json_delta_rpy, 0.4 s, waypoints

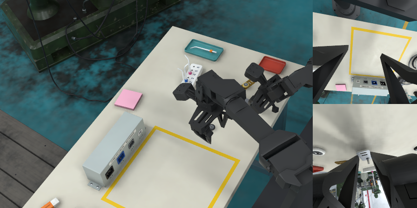R 360 80 31, 64 -5 -77, 4 100 -3, 24. L 323 356 198, -6 1 -100, 2 100 1, 66. Camera -187 1077 1352, 46 -47 -75, -80 -59 -13

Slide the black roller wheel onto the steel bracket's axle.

{"right": {"position": {"x": 8.1, "y": 8.2, "z": 32.9}, "rotation": {"roll": 0.3, "pitch": 0.1, "yaw": 13.4}, "grip": 0.21}, "left": {"position": {"x": 30.4, "y": -33.1, "z": -29.5}, "rotation": {"roll": 0.2, "pitch": 7.4, "yaw": 0.3}, "grip": 0.59}}
